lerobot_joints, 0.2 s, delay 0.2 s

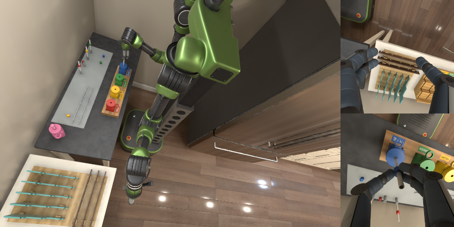R joints -10 -15 133 -35 -105 -119, 357 -222 1056, -5 7 -100, -43 90 8, 8, tips 0 -13 145, 12 12 147, -12 13 146. L joints 81 5 129 -14 -96 -165, 117 631 1151, 0 0 -100, -22 97 0, 70, tips 0 44 146, 12 -43 147, -12 -43 147. Torso joints 788. Base. Camera 213 655 2012, -24 -46 -85, -94 -13 33
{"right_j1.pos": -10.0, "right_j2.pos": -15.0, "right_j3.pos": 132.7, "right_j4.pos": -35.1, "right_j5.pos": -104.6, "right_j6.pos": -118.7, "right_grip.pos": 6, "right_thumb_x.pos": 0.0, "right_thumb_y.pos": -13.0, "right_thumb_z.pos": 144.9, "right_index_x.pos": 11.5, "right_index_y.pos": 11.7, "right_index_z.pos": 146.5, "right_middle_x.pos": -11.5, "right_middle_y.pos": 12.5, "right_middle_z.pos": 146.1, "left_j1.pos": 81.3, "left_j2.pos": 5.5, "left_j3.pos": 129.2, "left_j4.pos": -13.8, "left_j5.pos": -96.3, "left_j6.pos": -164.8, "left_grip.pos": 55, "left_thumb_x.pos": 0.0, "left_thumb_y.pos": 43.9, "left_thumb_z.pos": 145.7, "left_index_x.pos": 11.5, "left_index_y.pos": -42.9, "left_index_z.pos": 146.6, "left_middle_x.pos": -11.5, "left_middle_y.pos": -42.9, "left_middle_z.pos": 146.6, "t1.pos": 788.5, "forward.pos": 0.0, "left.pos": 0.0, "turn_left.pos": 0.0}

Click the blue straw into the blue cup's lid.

{"right_j1.pos": -9.9, "right_j2.pos": -15.8, "right_j3.pos": 130.8, "right_j4.pos": -34.7, "right_j5.pos": -102.2, "right_j6.pos": -117.2, "right_grip.pos": 0, "right_thumb_x.pos": 0.0, "right_thumb_y.pos": 0.5, "right_thumb_z.pos": 138.9, "right_index_x.pos": 11.5, "right_index_y.pos": -0.3, "right_index_z.pos": 141.0, "right_middle_x.pos": -11.5, "right_middle_y.pos": 1.5, "right_middle_z.pos": 141.6, "left_j1.pos": 81.3, "left_j2.pos": 5.5, "left_j3.pos": 129.2, "left_j4.pos": -13.8, "left_j5.pos": -96.3, "left_j6.pos": -164.8, "left_grip.pos": 56, "left_thumb_x.pos": 0.0, "left_thumb_y.pos": 44.1, "left_thumb_z.pos": 145.9, "left_index_x.pos": 11.5, "left_index_y.pos": -43.3, "left_index_z.pos": 146.6, "left_middle_x.pos": -11.5, "left_middle_y.pos": -43.3, "left_middle_z.pos": 146.6, "t1.pos": 788.5, "forward.pos": -0.1, "left.pos": 0.1, "turn_left.pos": 0.0}
